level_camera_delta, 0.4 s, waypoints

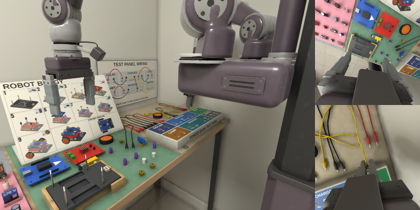R 207 298 1053, -8 98 19, 79 -5 61, 12. L -221 125 437, -1 100 0, 47 0 88, 94. Base. Camera 358, 0 27 96, 100 -1 0

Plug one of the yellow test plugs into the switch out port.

R508487490500500499499 L500500500
